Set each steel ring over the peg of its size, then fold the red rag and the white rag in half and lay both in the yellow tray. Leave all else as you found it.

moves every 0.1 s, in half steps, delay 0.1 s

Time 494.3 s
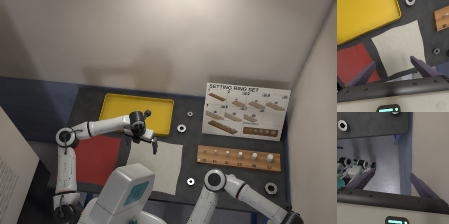C557 R606884341500600500594500466128e545826384 L465896454500600500594500466128e393833433

hold
B503500505
B511500518
B520501535
R500500508 L497504505 B529501550
B535502559
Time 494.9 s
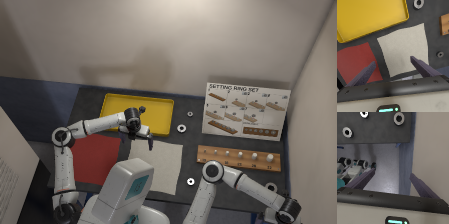C557 R607884358500600500596500473128e543826393 L457896460500600500596500474128e389833434

B537502562
R498500501 B535502560
B530502553
L499498498 B523501541
B514500525
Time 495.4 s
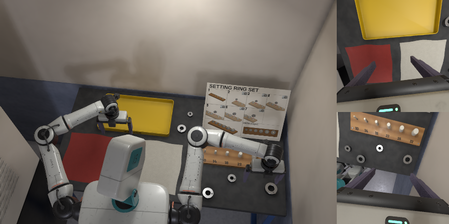C557 R600884411500600499600500496128e530826430 L431896477500600500600500496128e370833435

R503500495 L503498497
R504500493
R503500495
hold
hold
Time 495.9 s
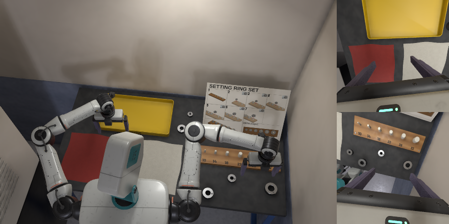C557 R599884416500600500600500498128e527826437 L429896478500600500600500498128e367833435

hold
hold
R502496508500502492490
R503492518499502484481
R502490527499504477500
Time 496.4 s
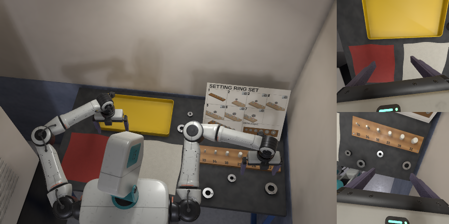C557 R599884417504600500600496497128e525826437 L428896478500600500600500498128e367833435

R504486534500504471471
R503484537498504467500
R503484539498504465461
R504482541498504465500
R503482539498504467500
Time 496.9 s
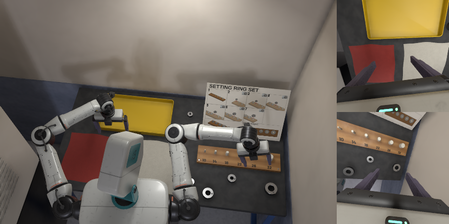C557 R600880426531595498595469494097e508835439 L428896478500600500600500498128e367833435

R503490522499502482500e471552502
R502498506e514564511
R502502501500500500500e533566511
Re538568507
Re541566504
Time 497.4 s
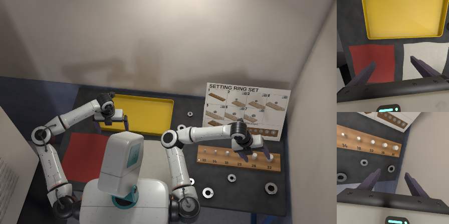C557 R600878432545589497589455493089e503851440 L429896478500600500600500498128e367833435

Re540560501
R501498502499500498490e539556497
R501490516500502485500e506550492
R502484535498502471481
R501478544498502465500
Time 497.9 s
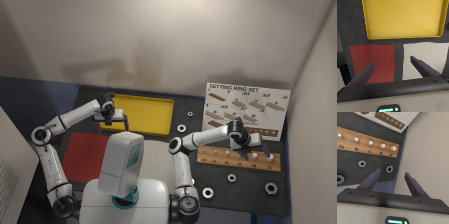C557 R600877433549587496586450492089e511868440 L429896478500600500600500498128e367833435

R501476544498502465489
R502476541496502466500e482558476
R500476542496500466490e503568474
R501476544496500466500e508566472
R499474546496500466500e515558473
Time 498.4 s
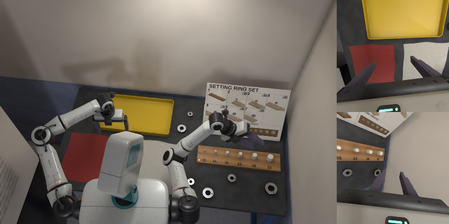C557 R600870445575565493565424493050e504884434 L428896478500600500600500498128e367833435

R497474545496498466500e511548476
R497474545496498466500
R495472547494498466500
R495470547494498466500
R494470550494496466500
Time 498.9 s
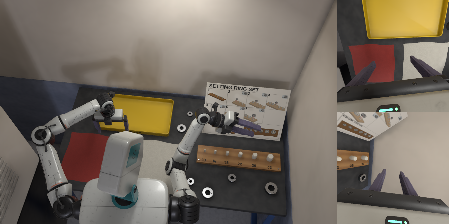C557 R599862459594533491533406498050e507896428 L428896478500600500600500498128e367833435

R492470550492496465500
R492470550490496466500
R491470553490496467500
R489468553490494467500
R489468553490494467500
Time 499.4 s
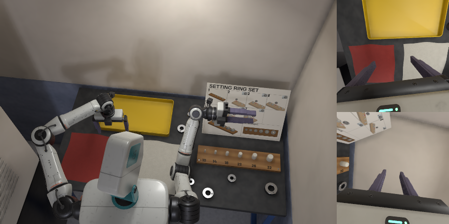C557 R597853474600501492501400507050e512901425 L428896478500600500600500498128e367833435

R487466554488494468500
R486466557486492469500
R486466557486492469500
R486466557484492469500
R484466559483490470500
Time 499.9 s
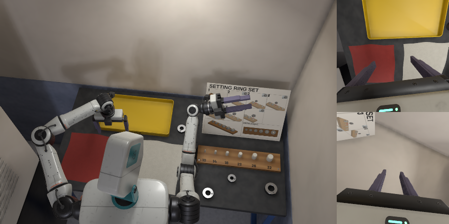C557 R593843489595469500470406518050e519902425 L428896478500600500600500498128e367833435

R481466560483490472500
R481466560483490472500
R481466562481490472500
R481468560480492475500
R481472554480492477500
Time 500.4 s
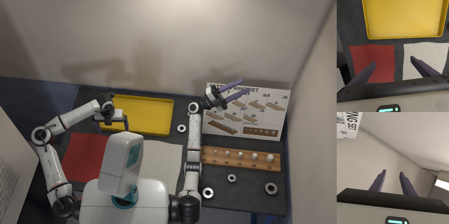C557 R587834506583446515444422529050e527899426 L428896478500600500600500498128e367833435

R487478541484492482500
R492486528488494489500
R495494512
hold
R500500500
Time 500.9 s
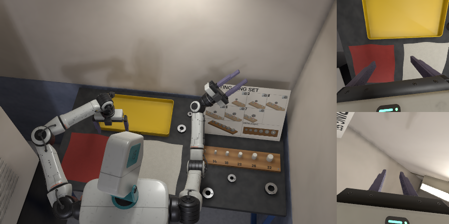C557 R584830514575439525434433534050e531897427 L428896478500600500600500498128e367833435

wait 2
R500500500
R499498502
R496490507499498496500
R490476516496494493500
R482460524495490491500
R472442533494486487500
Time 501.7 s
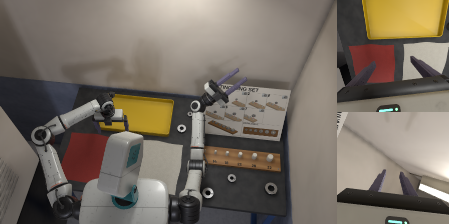C557 R583827516573437527432435533050e531896428 L428896478500600500600500498128e367833435

R462430541490484480500
R453418544489480476500
R441410547485478471500
R427402547484478467500
R415400544484476461500
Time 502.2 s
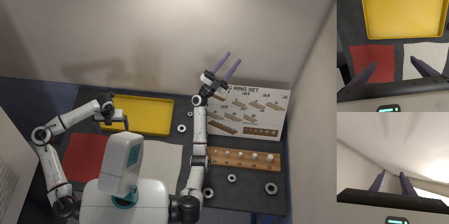C557 R574809526557429542418450527050e535889431 L428896478500600500600500498128e367833435

R403402538482476455500
R392408530481478451500
R384416524480478448500
R383430514479480446500
R382446504479484444500
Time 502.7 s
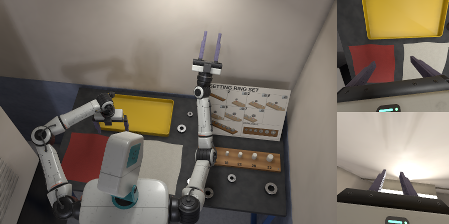C557 R544780537510423564401496511050e542877434 L428896478500600500600500498128e367833435

R384462497480486439500
R392476489480486439500e539444497
R409494482480488441500e527450498
R417508475482490441500e526452496
R431520473483494443500e525454494
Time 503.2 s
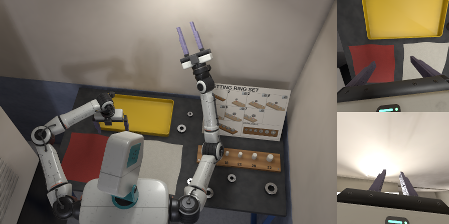C557 R514771536463445575414550495050e549864435 L428896478500600500600500498128e367833435

R448528472482496447500e523456493
R462532470483496451500e522458491
R474534470484496455500e518462490
R483536472486496460500e516466491
R490534474487498464500e510474493
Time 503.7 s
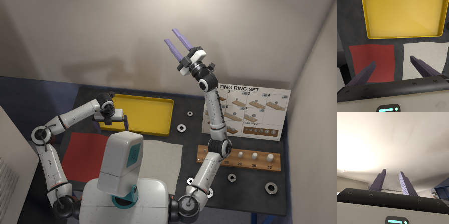C557 R501779528441481579448583481050e555852433 L428896478500600500600500498128e367833435

R497530478489500470500e510476493
R501522481493500477500e510482493
R502518487495500483500e505486496
R502512491495500489500
hold
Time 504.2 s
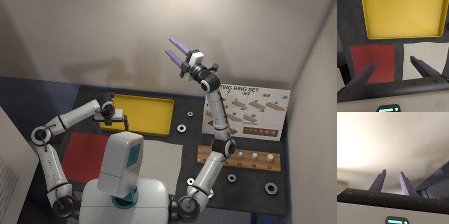C557 R500786522439504579471592473050e558847431 L428896478500600500600500498128e367833435

hold
hold
hold
R495510506498498499500
R488536516493498492500
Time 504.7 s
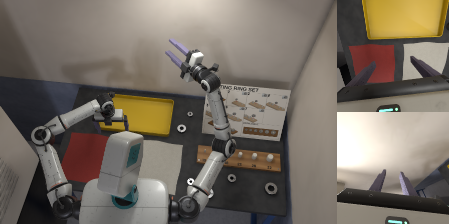C557 R500787521439506579473592472050e558846431 L428896478500600500600500498128e367833435

R478570532488500483500
R469604543482500476500e487506506
R465638550476500470500e482502510
R469666549472500462500e478504511
R475692543470498457500e475508514
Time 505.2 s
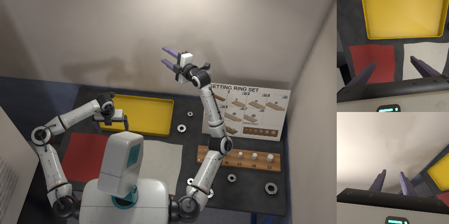C557 R492815532443532575494590457050e554847433 L428896478500600500600500498128e367833435

R489708533467498452500e471508515
R506716519465496446500e471502513
R525714505464496444500e467504514
R546704492464496444500e463508515
R563684479466496443500e465508515
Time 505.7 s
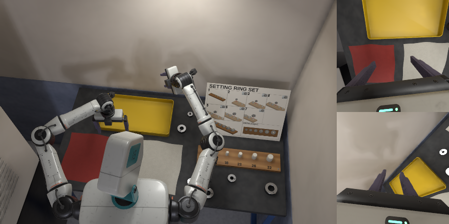C557 R493874538469577556536564432050e546849437 L428896478500600500600500498128e367833435

R577658471467496445500e468508512 Le500500500
R584630466470496450500e468508512
R584604466474498454500e473508508
R581578469477498459500e477508507
R571554472481498466500e481506506
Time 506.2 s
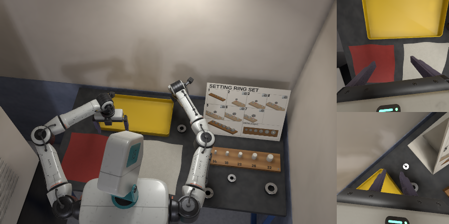C557 R513910531506594532558523422050e538852440 L428896478500600500600500498128e367832435

R556534479486500475500e487504504
R538518487490500482500e487500504
R522510491495500489500
hold
hold
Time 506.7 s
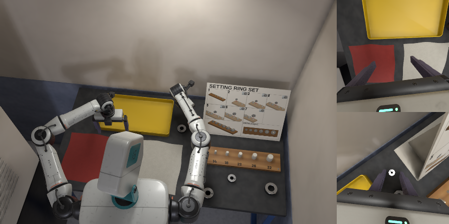C557 R527919526527594521561500421050e534853440 L428896478500600500600500498128e367833435

R500504500
R500518500
R501534502
R501548502498500501500
R498554501
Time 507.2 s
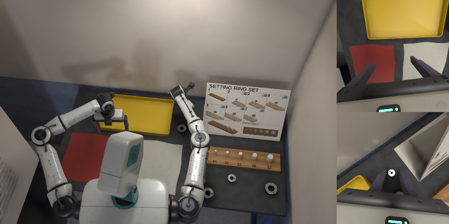C557 R527924526527594521561500421050e534855441 L428896478500600500600500498128e367833435

R500546500
R500534500
R500518500
hold
hold
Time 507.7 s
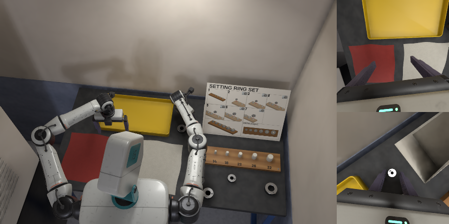C557 R527934526527594520561499421050e531861441 L428896478500600500600500498128e367833435

R500498500501500502460
R501498502500500500460
R501500502500500500460
hold
R500500500500500500460
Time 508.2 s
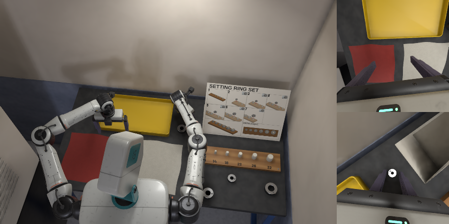C557 R527934526527594520561500421047e531861441 L428896478500600500600500498128e367833435

R500500500500500500471
R500496500
R500480500
R500458500
R499434496500496500500
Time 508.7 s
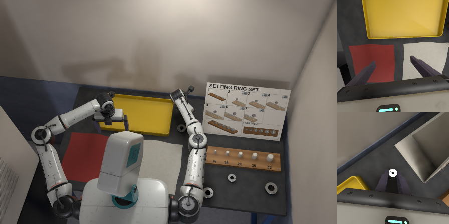C557 R527931526527594521561500421029e532860441 L428896478500600500600500498128e367833435

R498420492500488500500e538452495
R498440486500478500500
R496470480500472500500
R498490473498468501500
R502496464498466501500
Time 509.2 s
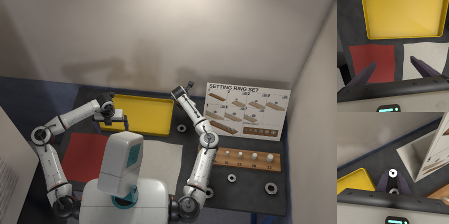C557 R526916522523594526575500434029e543851438 L428896478500600500600500498128e367833435

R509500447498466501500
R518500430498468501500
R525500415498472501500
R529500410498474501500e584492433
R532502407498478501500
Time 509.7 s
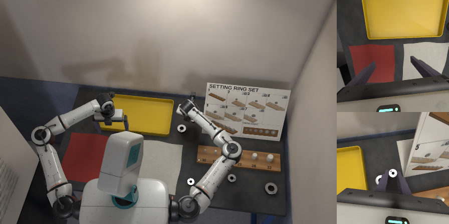C557 R531916504514594532592500460029e566851426 L428896478500600500600500498128e367833435

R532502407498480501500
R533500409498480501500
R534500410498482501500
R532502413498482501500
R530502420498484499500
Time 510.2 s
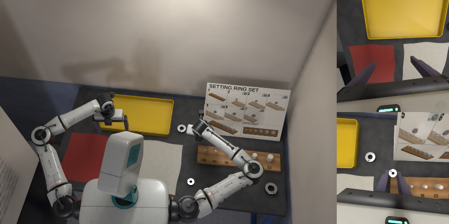C557 R540916478507594534598500479017e586851403 L428896478500600500600500498128e367833435

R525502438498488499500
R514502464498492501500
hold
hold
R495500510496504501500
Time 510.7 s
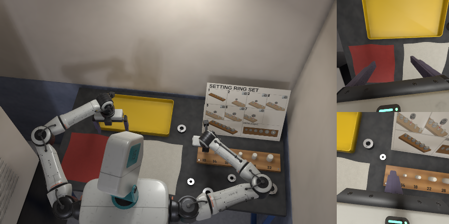C557 R544916467504594534599500487000e592852389 L428896478500600500600500499128e367833435

R487502519490508503500
R480504531482512503500
R475504541478516504500
R472504544476518505500
R472506544476518505531
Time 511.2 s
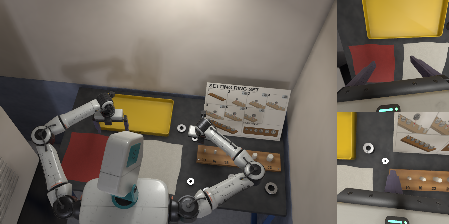C557 R539917475504598520597501476000e587851402 L428896478500600500600500498128e367833435

R472510544479516506500
R472512540481514506540
R480512531487512504540
R485510521492508502540
R495506510496504501523
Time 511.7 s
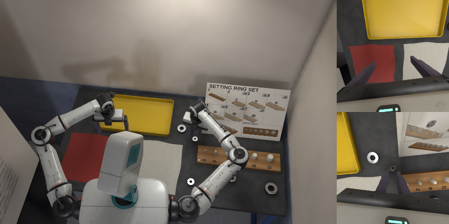C557 R532920485500600501593500463038e573852420 L428896478500600500600500498128e367833435

hold
R500500500
hold
hold
R502516499
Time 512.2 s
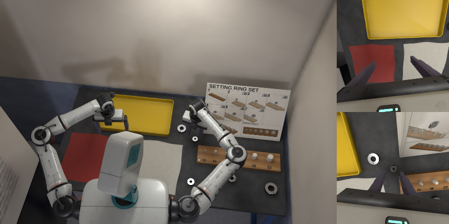C557 R532920486500600500593500462051e571852422 L428896478500600500600500498128e367833435

R504534501
R504550501e501514498
R502554501e497514503
R500546500
R500534500
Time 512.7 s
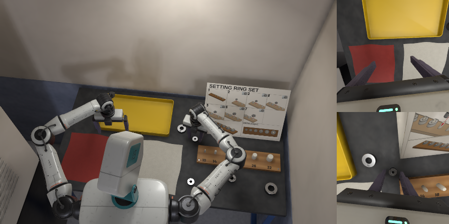C557 R533931486500600500593500462051e571855422 L428896478500600500600500498128e367832435

R500518500
hold
R500500500
R500500500500500500460
R500500500500500500460
R500500500500500500460
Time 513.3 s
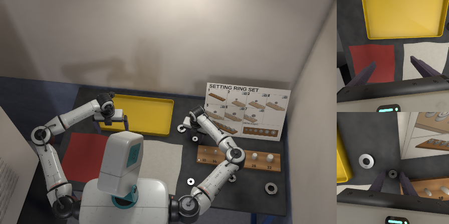C557 R533935486500600500593500462051e571858422 L428896478500600500600500498128e367833435

R500500500500500500460
R500500500500500500470
hold
R500496500
R500482500
R500462500
R505440494500498500500
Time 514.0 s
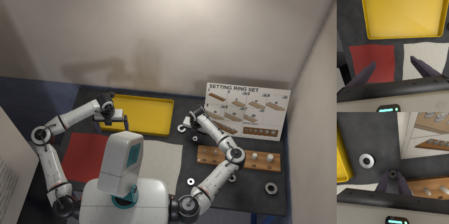C557 R533933486500600500593500462029e571857422 L428896478500600500600500498128e367833435

R509428483500494500500
R523440460500486500500
R537460441498478501500
R540480432498474501500
R537494435498476501500
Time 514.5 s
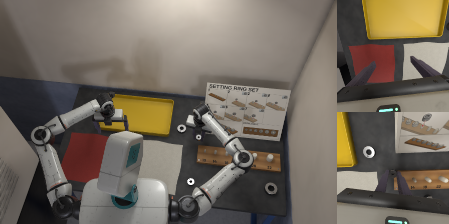C557 R536919480500600501595500470029e578852414 L428896478500600500600500498128e367833435

R529500450498482501500e530496453
R521502465498488501500e518496470
R509500483498494499500e508494485
R503500495e500498500
hold
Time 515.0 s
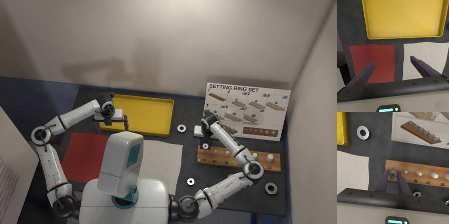C557 R545917466500600500599500487029e586851403 L428896478500600500600500499128e367833435

R500500500500500500500
hold
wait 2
R502514499
R502528499
R502532501
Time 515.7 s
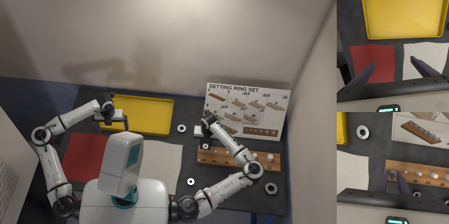C557 R545918466500600500599500487029e586851403 L428896478500600500600500498128e367833435

R500528500
R498528501
R500528500
R500528500
R500524500
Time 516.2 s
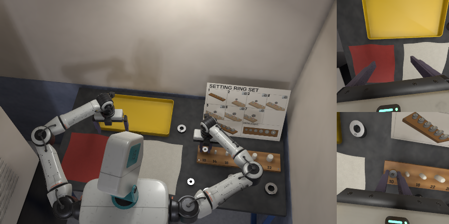C557 R545926466500600500599500487029e586854403 L428896478500600500600500498128e367833435

R500514500
hold
hold
R500500500500500500510
hold
hold
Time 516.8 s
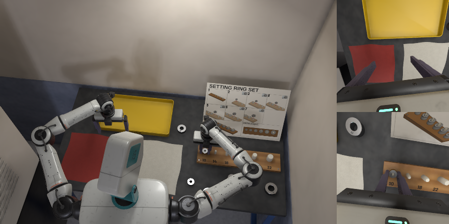C557 R545930466500600500599500487029e586855403 L428896478500600500600500498128e367833435

hold
R500496500
R500478500
R499456496
R489442476
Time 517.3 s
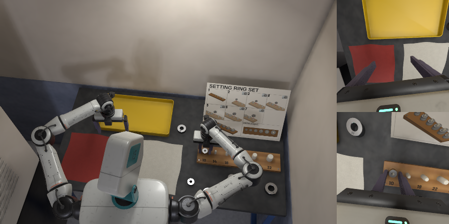C557 R545928466500600500599500487039e586855403 L428896478500600500600500498128e367833435

R475442453
R467464431
R457490413e516492464
R455502405e515494466
R455506405498500501510e514500469
